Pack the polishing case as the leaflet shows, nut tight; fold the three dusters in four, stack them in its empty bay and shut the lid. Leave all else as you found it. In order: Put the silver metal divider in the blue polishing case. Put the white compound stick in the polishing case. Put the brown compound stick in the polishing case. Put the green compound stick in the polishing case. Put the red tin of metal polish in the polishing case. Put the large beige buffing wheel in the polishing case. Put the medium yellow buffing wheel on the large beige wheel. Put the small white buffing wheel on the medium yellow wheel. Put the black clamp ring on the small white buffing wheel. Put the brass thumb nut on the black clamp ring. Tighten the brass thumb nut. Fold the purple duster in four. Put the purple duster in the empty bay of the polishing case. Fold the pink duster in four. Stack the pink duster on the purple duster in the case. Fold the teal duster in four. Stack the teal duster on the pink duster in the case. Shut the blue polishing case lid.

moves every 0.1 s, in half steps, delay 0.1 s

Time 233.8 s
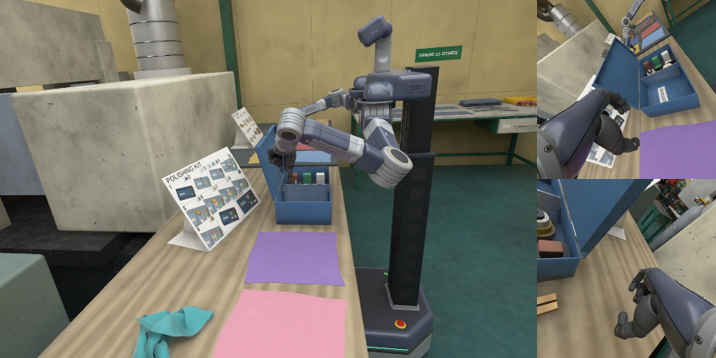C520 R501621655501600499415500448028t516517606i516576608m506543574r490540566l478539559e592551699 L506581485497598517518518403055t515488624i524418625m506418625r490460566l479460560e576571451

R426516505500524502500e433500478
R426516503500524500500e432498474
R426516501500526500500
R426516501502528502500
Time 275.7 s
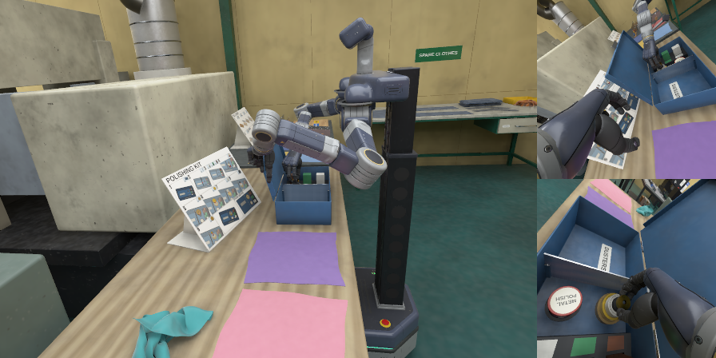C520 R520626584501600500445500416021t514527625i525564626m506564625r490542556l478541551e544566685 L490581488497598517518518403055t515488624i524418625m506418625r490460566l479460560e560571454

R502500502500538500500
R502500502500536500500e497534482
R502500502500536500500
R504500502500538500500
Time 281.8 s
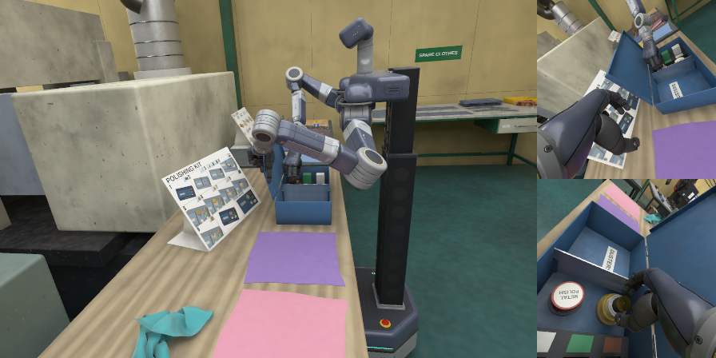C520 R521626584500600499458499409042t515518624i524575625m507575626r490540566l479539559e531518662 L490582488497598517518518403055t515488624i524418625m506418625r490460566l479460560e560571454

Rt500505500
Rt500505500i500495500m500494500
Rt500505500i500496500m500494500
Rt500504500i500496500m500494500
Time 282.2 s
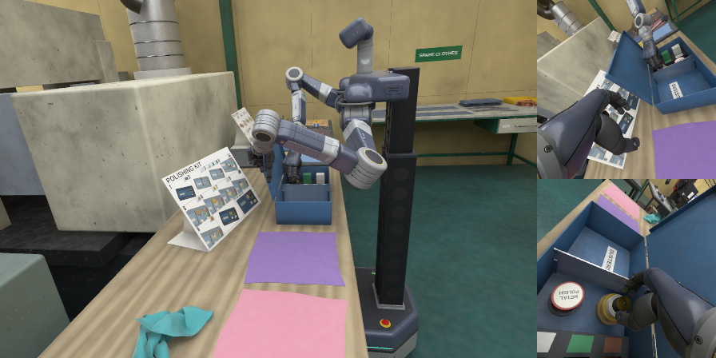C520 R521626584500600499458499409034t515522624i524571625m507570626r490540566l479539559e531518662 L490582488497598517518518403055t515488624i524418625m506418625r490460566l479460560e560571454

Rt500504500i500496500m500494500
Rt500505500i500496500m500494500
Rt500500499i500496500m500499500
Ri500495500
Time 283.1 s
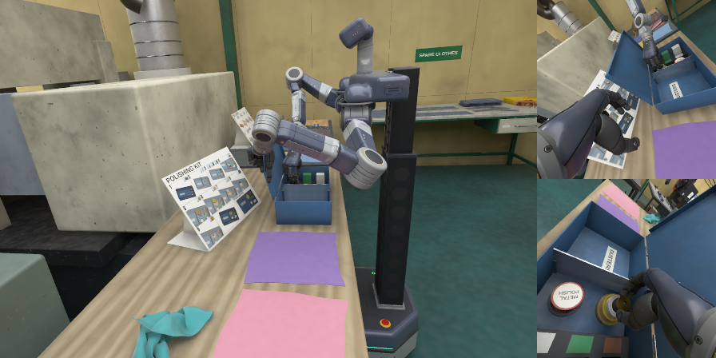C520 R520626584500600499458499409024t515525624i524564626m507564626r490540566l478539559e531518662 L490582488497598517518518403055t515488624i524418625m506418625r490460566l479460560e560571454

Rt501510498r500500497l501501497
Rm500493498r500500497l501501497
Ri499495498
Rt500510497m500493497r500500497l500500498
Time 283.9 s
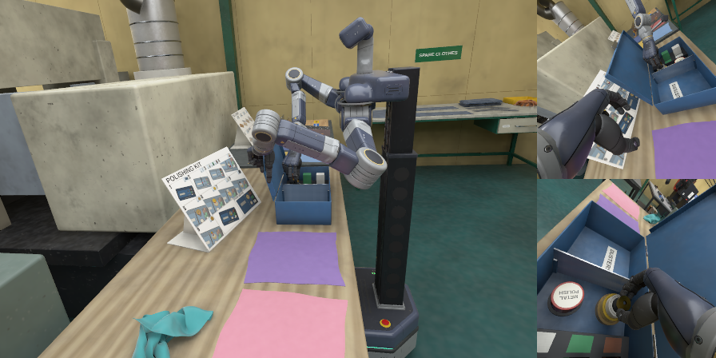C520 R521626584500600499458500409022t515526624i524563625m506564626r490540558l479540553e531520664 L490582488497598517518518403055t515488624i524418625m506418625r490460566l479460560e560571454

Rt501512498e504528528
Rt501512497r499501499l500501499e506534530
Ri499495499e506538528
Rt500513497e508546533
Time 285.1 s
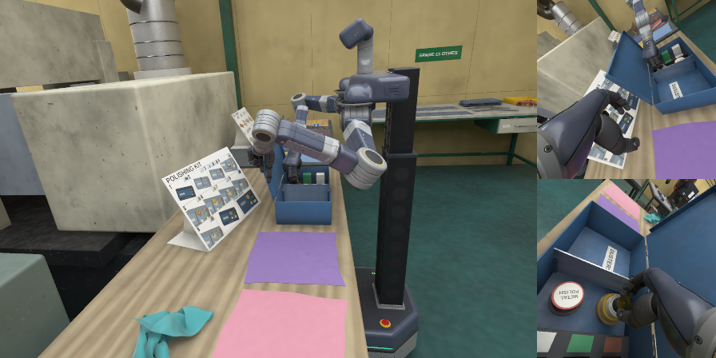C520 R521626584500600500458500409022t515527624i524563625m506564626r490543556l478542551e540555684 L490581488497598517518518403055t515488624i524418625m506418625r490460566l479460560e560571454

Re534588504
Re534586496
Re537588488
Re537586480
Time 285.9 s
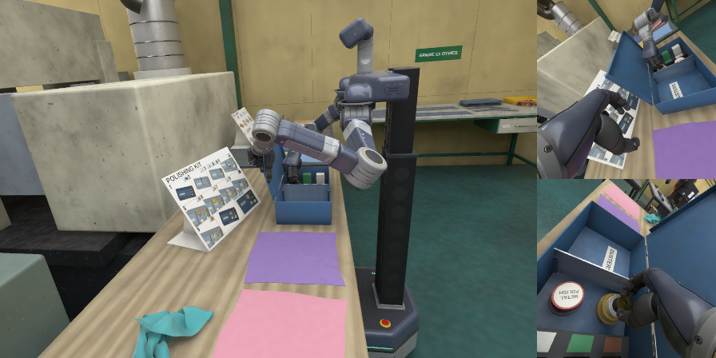C520 R521626584500600499458500409022t515527624i524563625m506564626r490543556l478542551e557592680 L490581488497598517518518403055t515488624i524418625m506418625r490460566l479460560e560571454

Re539568448
Re538562444
Re536556440
Re534550436
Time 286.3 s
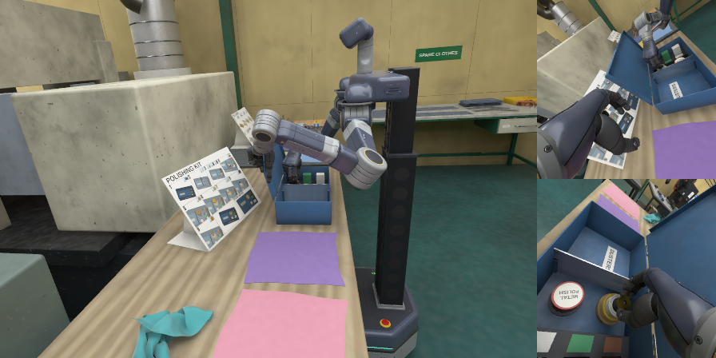C520 R521626584500600499458499409022t515527624i524563625m506564626r490543556l478542551e565607669 L490582488497598517518518403055t515488624i524418625m506418625r490460566l479460560e560571454

R502500502500504500500e532542440
R502500502500518500500e529528456
R502500502502532500500
R502500504500538500500
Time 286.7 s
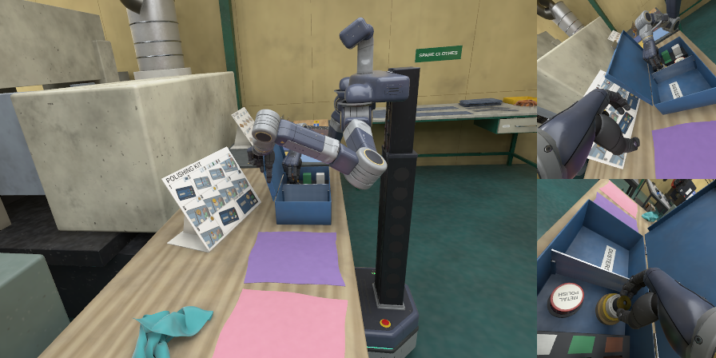C520 R521626584501600499453500412022t514527624i524563625m506564626r490543556l478542551e573617657 L490581488497598517518518403055t515488624i524418625m506418625r490460566l479460560e560571454

R502500504500538500500
R502500504500538500500
R502500502500538500500
R502500504500538500500
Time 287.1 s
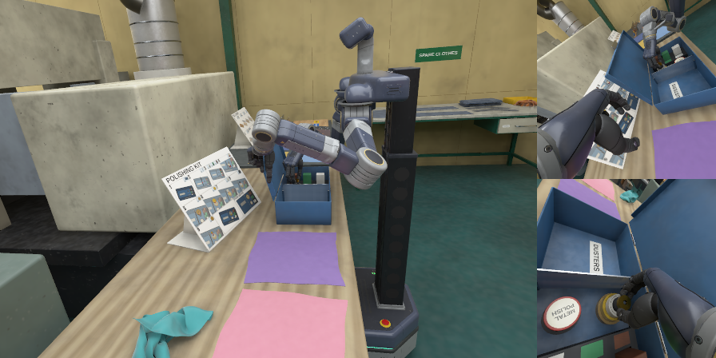C520 R521626584501600499430500429022t514527624i524564625m506564626r490543556l478542551e579620651 L490582488497598517518518403055t515488624i524418625m506418625r490460566l479460560e560571454

R502500504502538500500
R502500502502538500500
R504500504500538502500
R504500504500538502500
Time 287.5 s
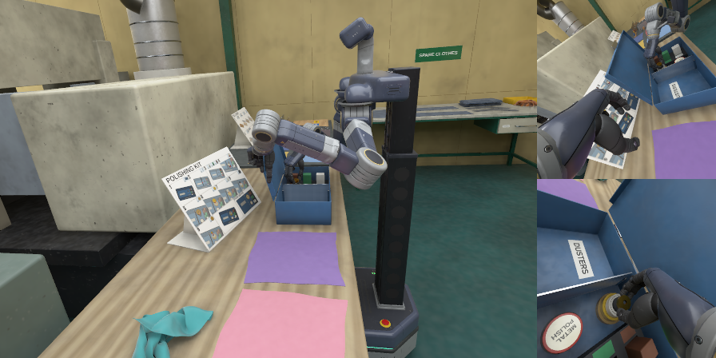C520 R520626584501600500412501452022t515527624i524564625m506564626r490543556l478542551e581622646 L490582488497598517518518403055t515488624i524418625m506418625r490460566l479460560e560571454

R504500504500538500500
R504500502500538500500
R504500502500538500500
R504500502500538500500
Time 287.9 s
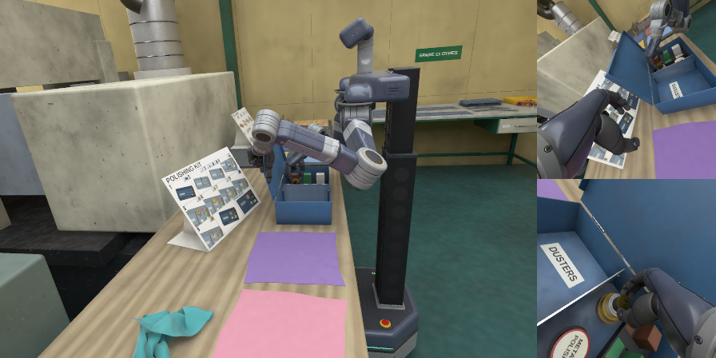C520 R521626584500600499402500479022t515528624i524564625m506565626r490543556l478542551e581623642 L490582488497598517518518403055t515488624i524418625m506418625r490460566l479460560e560571454

R504500504500538500500
R504500502500538498500
R504500502502538498500
R504500502502534500500
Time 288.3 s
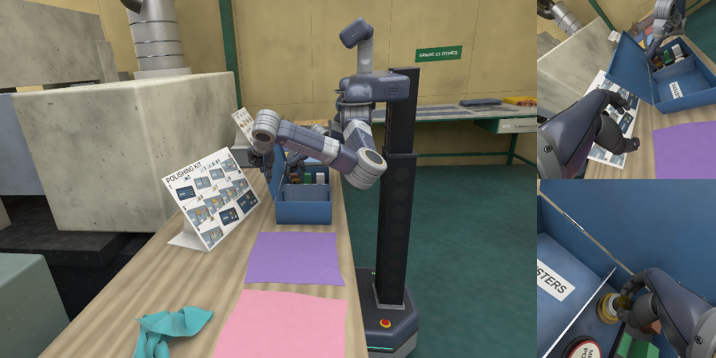C520 R521626584500600499400500508022t515528624i524564625m506565626r490543556l478542551e573622640 L490582488497598517518518403055t515488624i524418625m506418625r490460566l479460560e560571454

R504498502500530500500e484498473
R504496500498526500500e517508453
R504498500500522500500e540514442
R504500502500520500500e542510445
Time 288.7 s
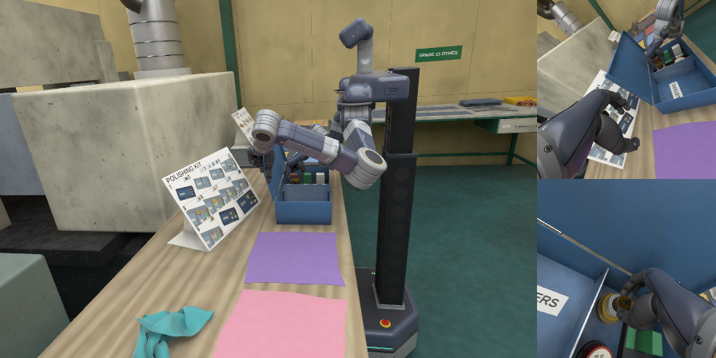C520 R520626584500600499405500532022t515527624i524564625m506565626r490543556l478542551e571622634 L490582488497598517518518403055t515488624i524418625m506418625r490460566l479460560e560571454

R504498502500518500500e535506450
R504498502500518500500e531504454
R504500502500518500500e529500454
R504500502500518498500e527498454
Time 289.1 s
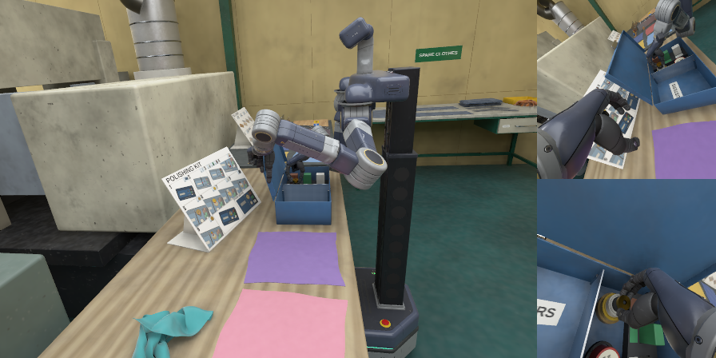C520 R520626584500600499411500546022t515528624i524564625m506565626r490543556l478542551e579623623 L490582488497598517518518403055t515488624i524418625m506418625r490460566l479460560e560571454

R506498500500520498500e525496454
R504498500500526500500t499513496i499493498e527492448
R504500500500532500500e532488438
R506500500500536500500e532484432
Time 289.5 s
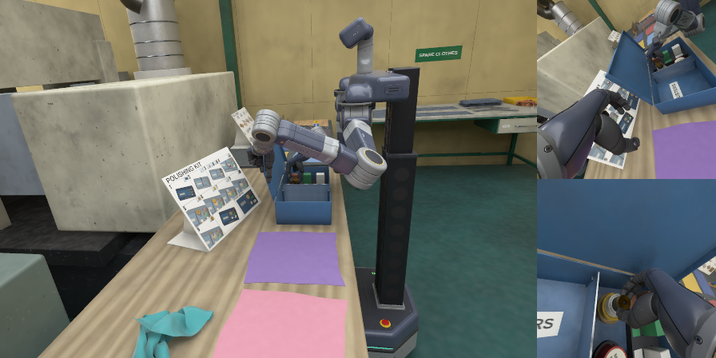C520 R520626584500600500420500560022t515527624i524564625m506564626r490543556l478542551e585623613 L490582488497598517518518403055t515488624i524418625m506418625r490460566l479460560e560571454

R506500500500538498500e526480432
R506500500500538498500e522476433
R508500501500538498500e520472437
R508500501500538498500e516470441
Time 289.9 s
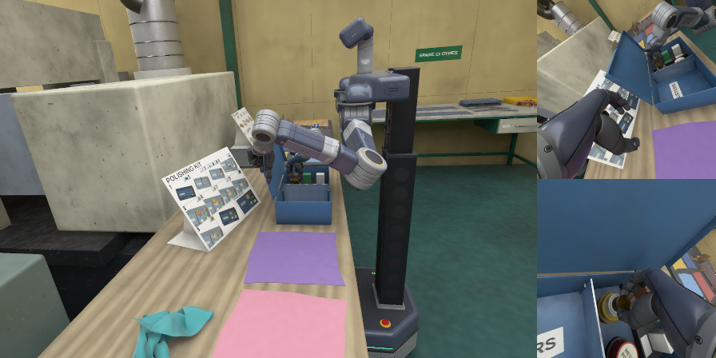C520 R520626584500600500440500580022t514528624i524564625m506564626r490543556l478542551e591619599 L490582488497598517518518403055t515488624i524418625m506418625r490460566l479460560e560571454

R506500500500538498500i498492498m500493498e512468443
R506500500500538500500e508466442
R506500500498538500500e506464444
R506500498498536498500e501460446
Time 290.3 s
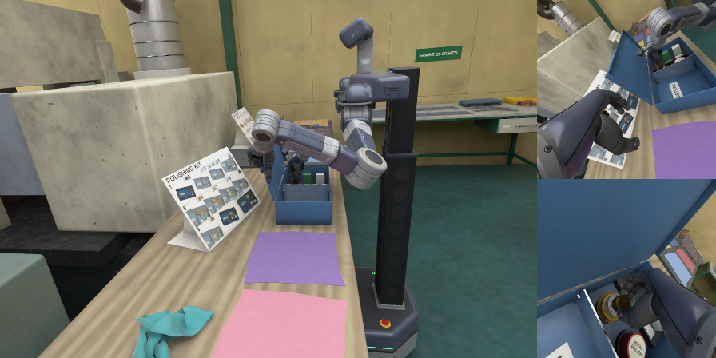C520 R521626585500600500466500594022t515527624i525564625m506563626r490543556l478542551e594612587 L490582488497598517518518403055t515488624i524418625m506418625r490460566l479460560e560571454

R506500498500536498500e499456448
R506500498500526500500
R506500498498512500500
hold
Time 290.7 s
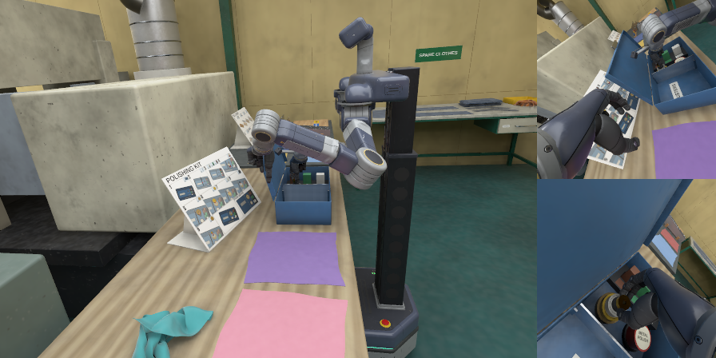C520 R521626585500600501490499599022t515527624i524564625m506563626r490543556l478542551e594605577 L490582488497598517518518403055t515488624i524418625m506418625r490460566l479460560e560571454

hold
Rt500509498i498495499m500496499e505490488
R504498498t500502500i500499500m500499500
R502498496t500499500i500501500m500501500e505484486
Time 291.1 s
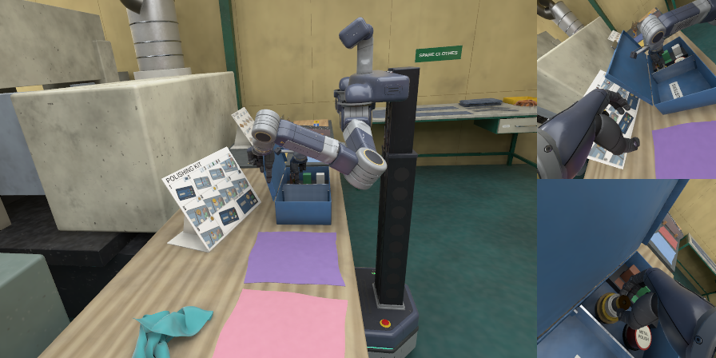C520 R521626585500600500492500600022t515527624i524564625m506563626r490543556l478542551e594604576 L490582488497598517518518403055t515488624i524418625m506418625r490460566l479460560e560571454

Rt500498500i500502500m500502500e505484486
Rt500497500i500503500m500504500
R500500498498494500500t500495500i500505500m500507500r500499501l500500501
R500500500498470500500t500494500i500509499m500511499r500498504l500499504
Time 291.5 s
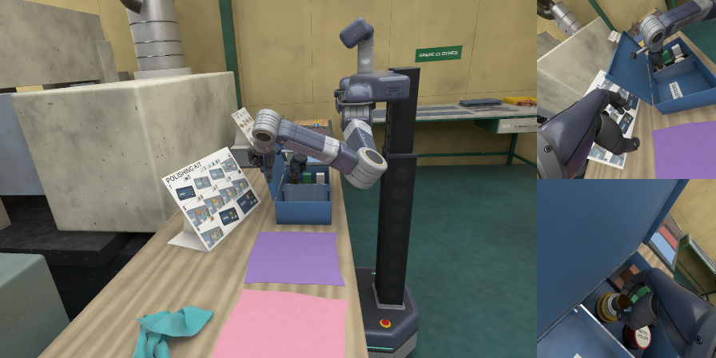C520 R521626584500600500491500600027t515525624i525567626m506566626r490543556l478542551e595601574 L490581488497598517518518403055t515488624i524418625m506418625r490460566l479460560e560571454

R502500500500444500500t500495500i499508500m500508499r500499503l500499503
R504498502500434500500i499504500m500504499r500498506l501498505
R502498502500432500500r500499504l500499503e513552571
R502498502500430502500r500500504l500500503e494560590
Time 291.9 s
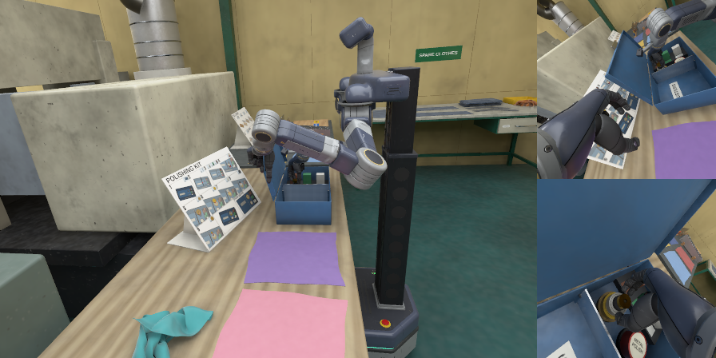C520 R521626584501600500458500591042t515519624i524576625m506576625r490542560l478540554e600608582 L490582488497598517518518403055t515488624i524418625m506418625r490460566l479460560e560571454

R500500502498430502500r500500502l500500502e482558599
R500500500498432500500r500500502e474548601
R502498502500432500500r500500502l501500502e470536598
R504498502500432500500r500500502e474526593
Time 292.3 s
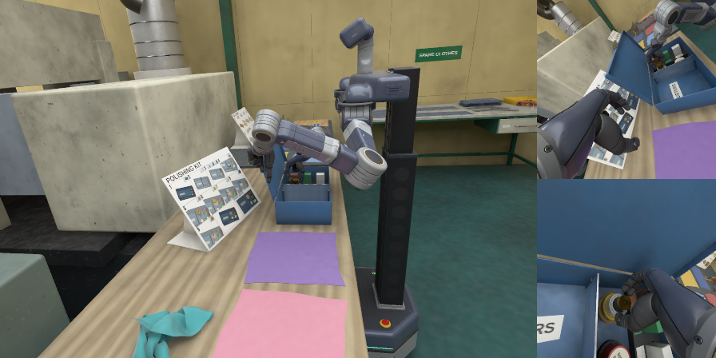C520 R520626584500600500418500557042t515519624i524575625m506576625r490541564l478540558e597620603 L490581488497598517518518403055t515488624i524418625m506418625r490460566l479460560e560571454

R504500502498432500500l501500501
R502500500498432500500r500499501e490512569
R502498500498432500500
R502500502498432500500
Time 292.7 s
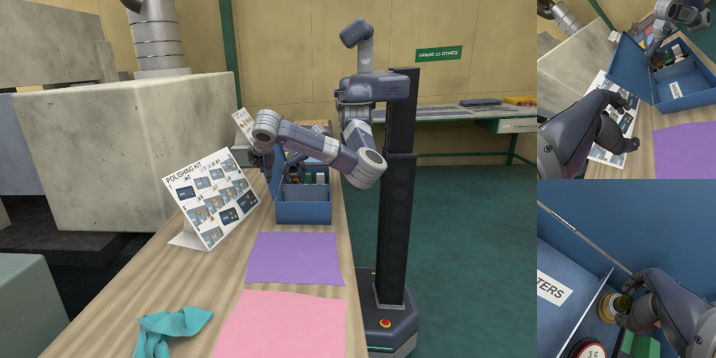C520 R520626584500600500400500508042t515519624i524575625m506576625r490541566l479540559e593624621 L490582488497598517518518403055t515488624i524418625m506418625r490460566l479460560e560571454

R502498502498432502500
R502498502500432502500
R502500502500432500500
R502500500498432500500
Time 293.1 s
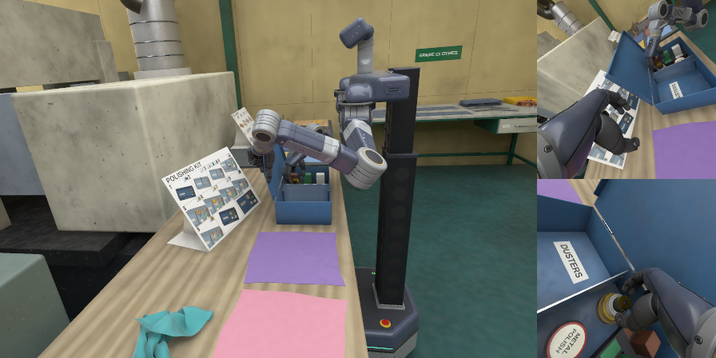C520 R521626584500600500409500458042t515519624i524575625m506576625r490540566l479540559e593624626 L490581488497598517518518403055t515488624i524418625m506418625r490460566l479460560e560571454

R502498500498430500500
R502498502500430502500
R502500502500436502500
R502500502500460500500e474492462
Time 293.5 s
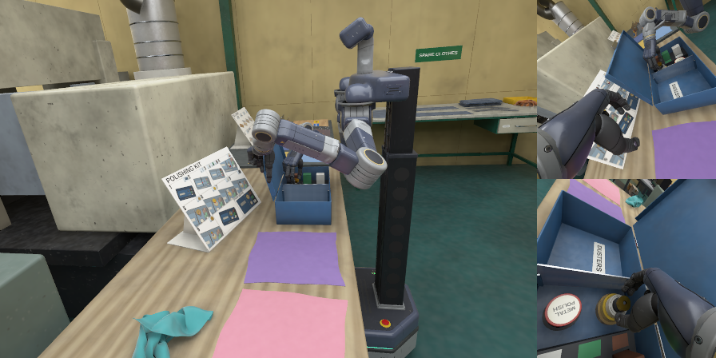C520 R520626584500600500442500418042t515519624i524575625m506576625r490540566l479540559e589624619 L490582488497598517518518403055t515488624i524418625m506418625r490460566l479460560e560571454

hold
R504498500500498500500
hold
hold
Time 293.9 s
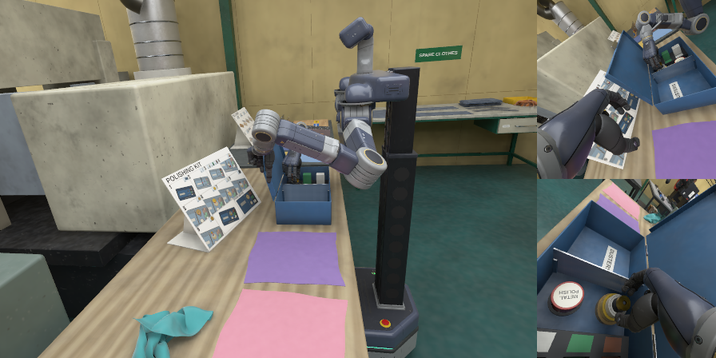C520 R520626584500600500458500409042t515519624i524575625m506576625r490540566l479540559e586623615 L490582488497598517518518403055t515488624i524418625m506418625r490460566l479460560e560571454

hold
Rt500505500i500495500m500495500
hold
Ri500495500m500495500
Rt500504500i500495500m500495500
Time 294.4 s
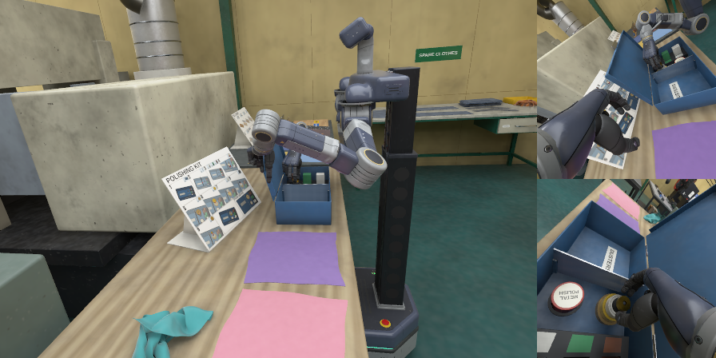C520 R520626584500600500458500409035t515522624i524572625m506572625r490540566l479540559e586623615 L490582488497598517518518403055t515488624i524418625m506418625r490460566l479460560e560571454

R502500502t500504500i500495500m500495500
Ri500495500m500495500
Rt500499500i500495500m500495500
Ri500495500m500495500
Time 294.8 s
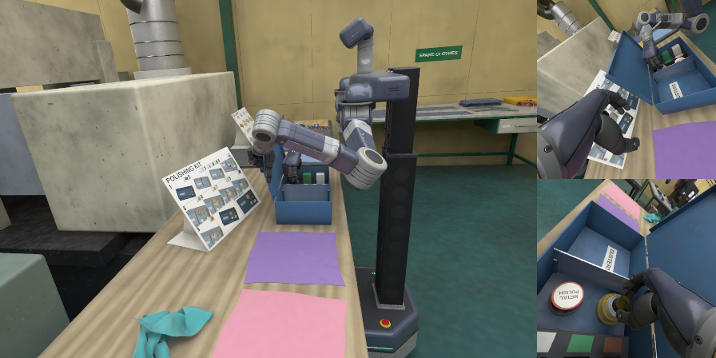C520 R520626584500600500458500409026t515525624i524566625m506566625r490540566l479540559e586623615 L490581488497598517518518403055t515488624i524418625m506418625r490460566l479460560e560571454

Ri500495500m500498500
Rt500503499i500499499
Rt501509498i499497498m500497498r500500498l500500499
Rt501515497i499495498m500494497r500500497l500500497
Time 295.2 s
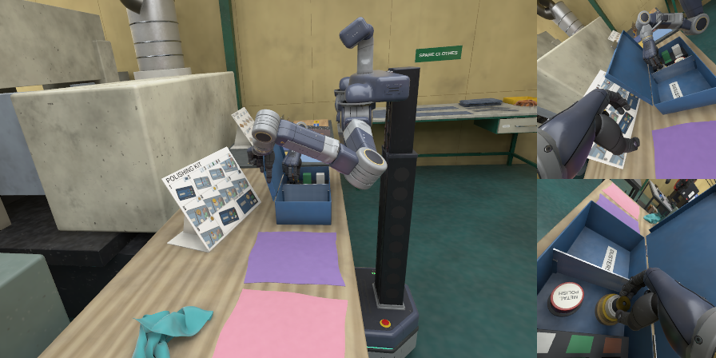C520 R520626584500600500458500409024t515524624i524563625m506564626r490540566l479540559e586623615 L490582488497598517518518403055t515488624i524418625m506418625r490460566l479460560e560571454

Rt501512498
Ri499494499r500500497
Ri499494498m499494498r500500497l501501498
Rt500511497l501501498
Rr500500497l501501498
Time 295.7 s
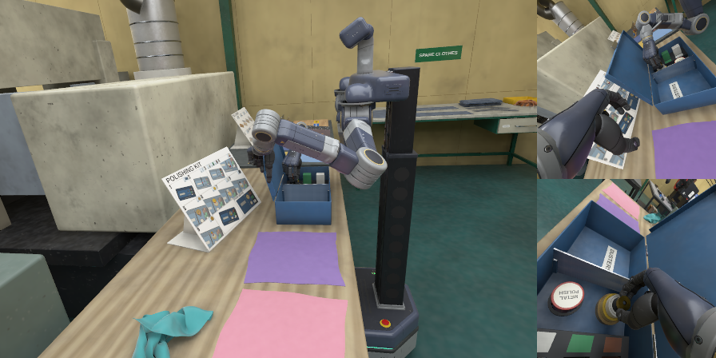C520 R520626584500600500458500409022t515526624i524562625m507564625r490540562l479540556e586623615 L490581488497598517518518403055t515488624i524418625m506418625r490460566l479460560e560571454

R502500502500508500500l500500498
R502500502500524500500r500501497l500500498
R502500502500534500500
R502500502500538500500r500501498l500501498
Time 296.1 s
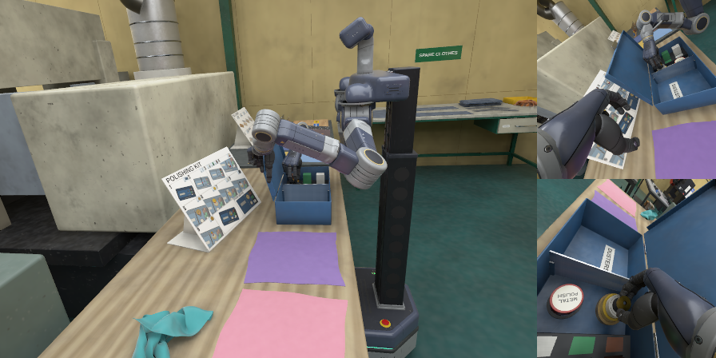C520 R521626584500600500451500413022t515526624i524562625m506564625r490540559l479541553e588623617 L490582488497598517518518403055t515488624i524418625m506418625r490460566l479460560e560571454

R502498504500538500500
R502500504500538500500t502512498r500501498
R502500502500538502500t502513497i499494498m500493497
R504498502500538502500r499501499
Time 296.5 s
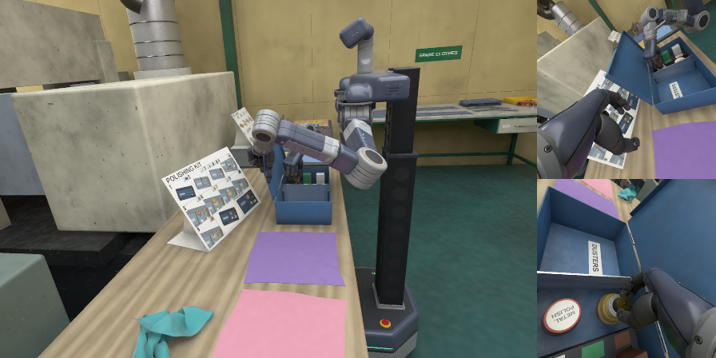C520 R520626584501600500428500431022t514526624i524562625m506564625r490541557l479541552e592624623 L490582488497598517518518403055t515488624i524418625m506418625r490460566l479460560e560571454

R504500504500538500500r499502499
R502500502500538500500
R504500502500540500500
R504500502500540500500
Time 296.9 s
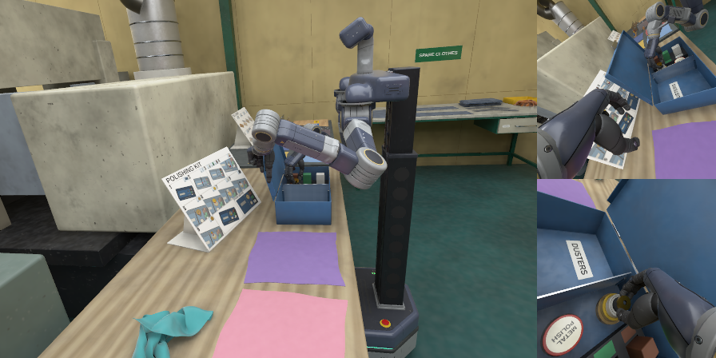C520 R520626584500600500411500454022t515527624i524563625m506564625r490543556l478542551e594624627 L490582488497598517518518403055t515488624i524418625m506418625r490460566l479460560e560571454

R504500502500538500500
R504498502500538500500
R504498502500538498500
R504500502500538498500
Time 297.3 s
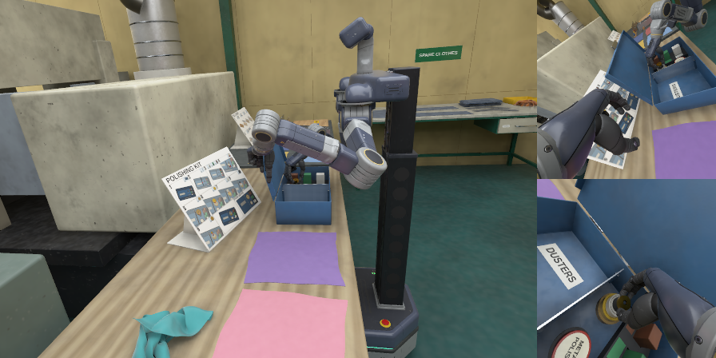C520 R520626584500600500402500482022t515527624i524563625m506564625r490543556l478542551e593624627 L490582488497598517518518403055t515488624i524418625m506418625r490460566l479460560e560571454

R504500502500538500500
R506500502500538500500
R506498502500538500500
R504500502500538498500e498496462
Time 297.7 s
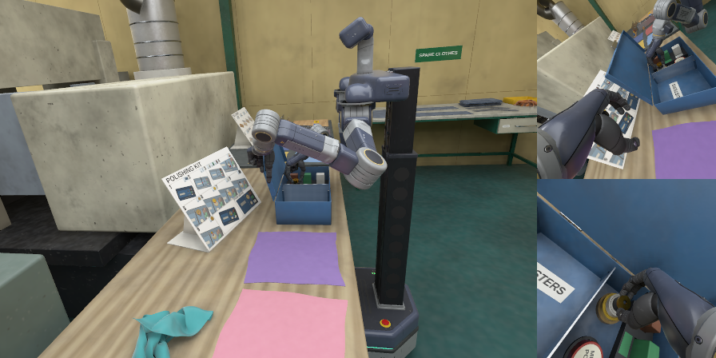C520 R520626584500600499401500511022t515528624i524563625m506565625r490543556l478542551e592624622 L490582488497598517518518403055t515488624i524418625m506418625r490460566l479460560e560571454

R504500502500536498500t500511497i499492498m499491497
R506500502500538500500
R506500502502538500500
R506500502500538498500
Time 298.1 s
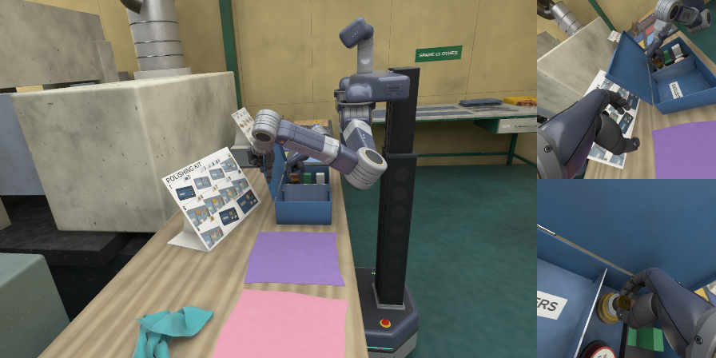C520 R520626584500600499408500539021t515528624i524563625m506565625r490543556l478542551e591623615 L490582488497598517518518403055t515488624i524418625m506418625r490460566l479460560e560571454

R506500502500538498500
R506500502500538498500
R506500502500538498500
R506500502500538498500e503484452
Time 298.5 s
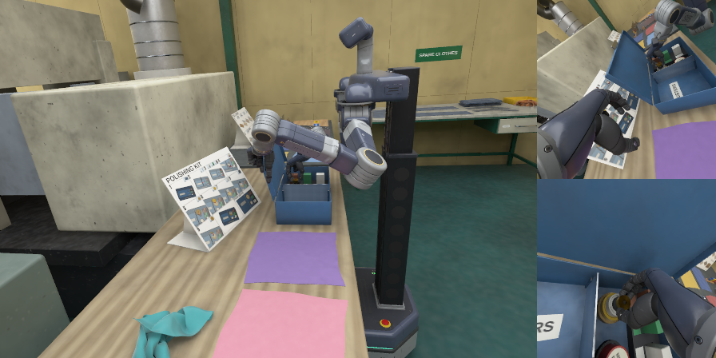C520 R520626584500600500423500564021t516528624i525563625m506564625r490543556l478542551e590621608 L490582488497598517518518403055t515488624i524418625m506418625r490460566l479460560e560571454

R506500500500538498500e514478441
R508500501500538498500e518474439
R508500501500538498500e516472439
R508500501500538498500e512470441
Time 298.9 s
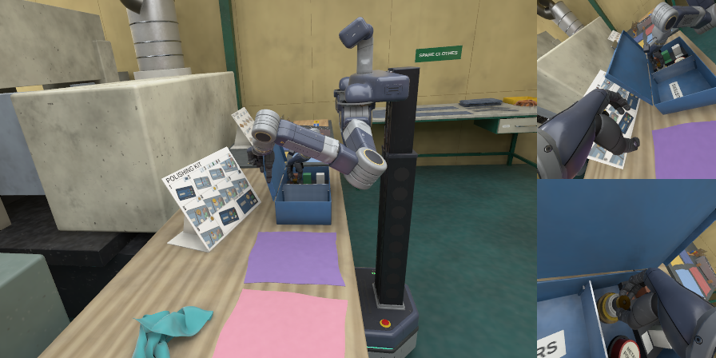C520 R520626584500600500445500583021t516527624i525563625m506564625r490543556l478542551e592617596 L490582488497598517518518403055t515488624i524418625m506418625r490460566l479460560e560571454

R508500501500538498500e508466442
R506500500500538498500e505462446
R506500498498538498500t498511497i498492498m500492497e503460448
R508500499498538500500e499460450
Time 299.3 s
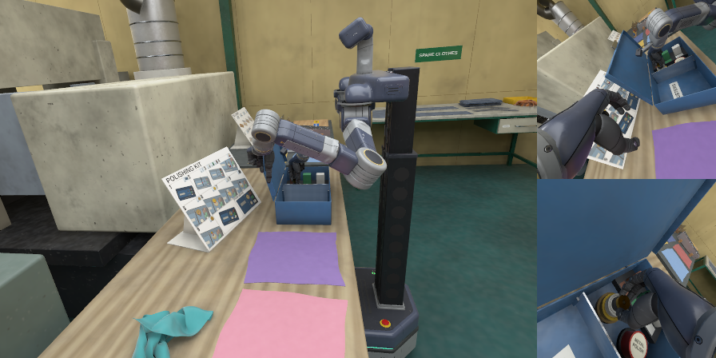C520 R521626585500600500471500596021t516527624i525563625m506564625r490543556l478542551e594610584 L490581488497598517518518403055t515488624i524418625m506418625r490460566l479460560e560571454

R508500499500528500500e498468462
R506500498500512498500
hold
R508500501498500498500
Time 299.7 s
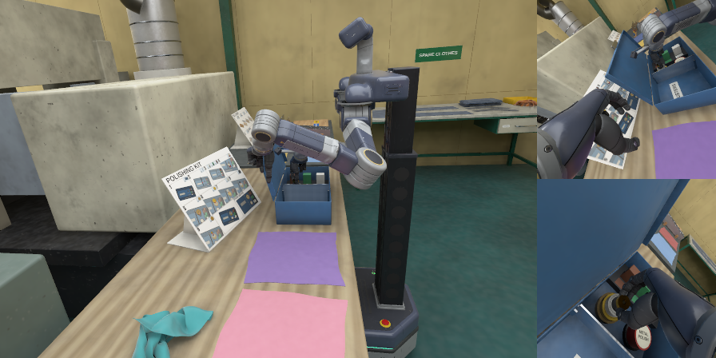C520 R521626584499600501491499600022t516527624i525563626m506564625r490543556l478542551e594604577 L490582488497598517518518403055t515488624i524418625m506418625r490460566l479460560e560571454

hold
R506500498t498506499i499496499m500496499
R504500498t500501500i500501500m500500501e503492490
Rt500498500i500502500m500501500e505486486
R502500498t500497500i500503500m500503500
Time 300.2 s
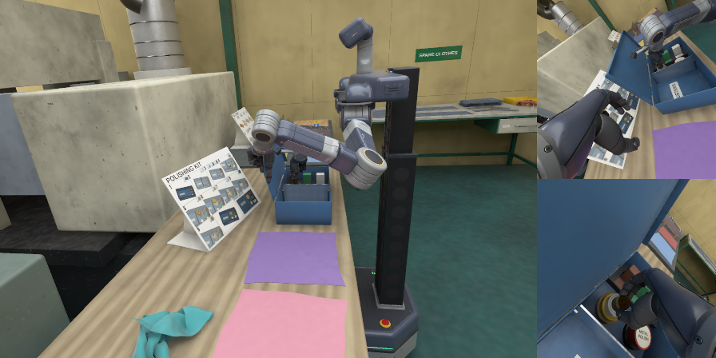C520 R521626584500600500491500600023t516526624i525564626m506565626r490543556l478542551e594603576 L490582488497598517518518403055t515488624i524418625m506418625r490460566l479460560e560571454

R500500498t500496500i500503500m500504499e503490488
Rt499492500i500509499m500509499r500499502l500499502
R502500500498484500500t499495500i499511499r501497503l500499504
R502498502498456500500i499508500r500499505l500499503
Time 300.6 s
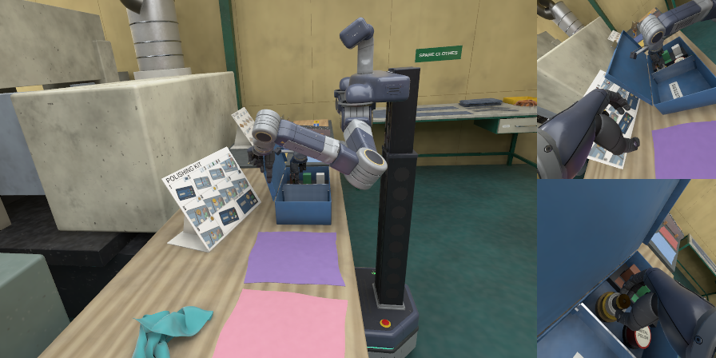C520 R521626584500600500491500600032t516522624i525569626m506570625r490543556l478541552e595602574 L490582488497598517518518403055t515488624i524418625m506418625r490460566l479460560e560571454

R502498502500438500500i499502500r500499503l501499505
R502500502500432502500r499501505e524546562
R502500502500430502500r500499505l501499504e507556583
R500498502500432500500r500499505e486558595
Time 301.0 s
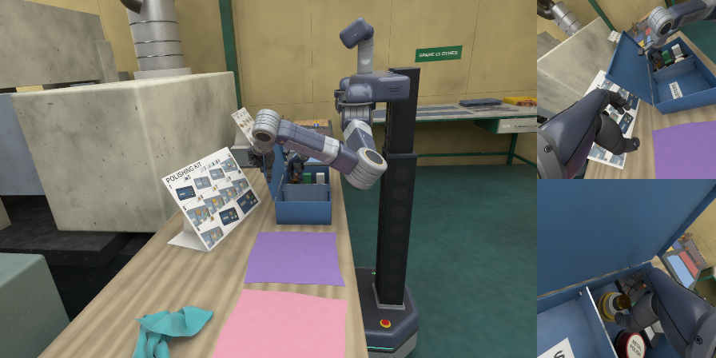C520 R521626584500600500452500588042t515519624i524576625m506575625r490541561l479540557e600609584 L490581488497598517518518403055t515488624i524418625m506418625r490460566l479460560e560571454

R500498502500432500500e476552599
R502500502498432500500e474544601
R504500502498432500500e474534597
R504498502498432500500e478522589
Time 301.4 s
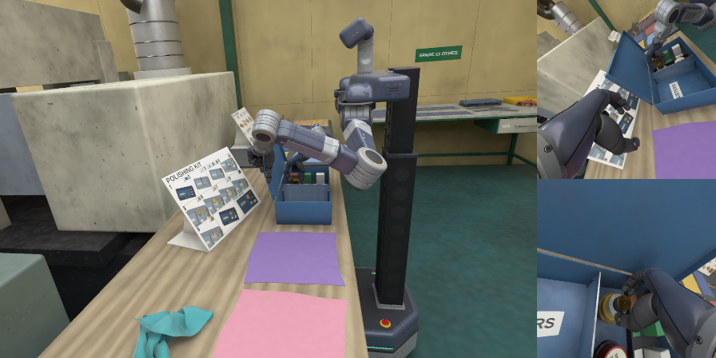C520 R520626584500600500414500552042t515519624i524576625m506575625r490540566l479539559e596621605 L490582488497598517518518403055t515488624i524418625m506418625r490460566l479460560e560571454

R502498500500432502500
R502500500500432502500
R502500500498432500500
R502498502498432500500
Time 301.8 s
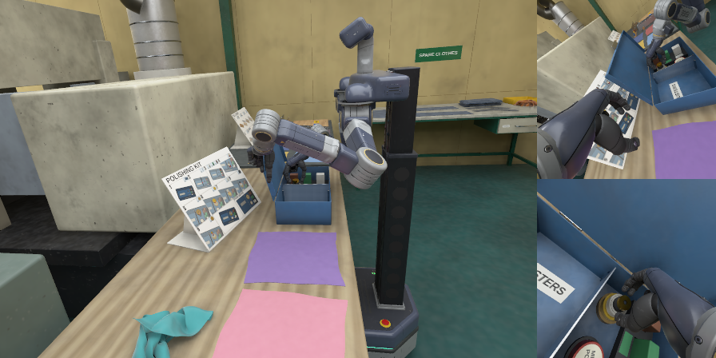C520 R521626584500600501400500502042t515519624i524576625m506575625r490540566l479539559e593624622 L490581488497598517518518403055t515488624i524418625m506418625r490460566l479460560e560571454

R502498502498432500500
R502500502498430500500
R502500502500430500500
R502498500500432502500
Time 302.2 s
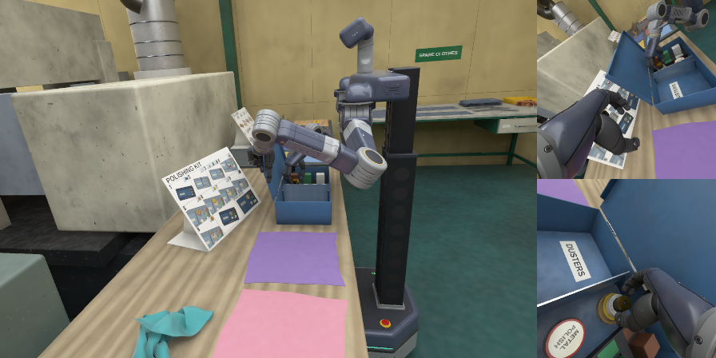C520 R521626584501600500412500452042t515519624i524576625m506575625r490540566l479539559e594624626 L490581488497598517518518403055t515488624i524418625m506418625r490460566l479460560e560571454

R502498500498432502500
R502500502498430500500
R502498502500446500500
R502498500500474502500
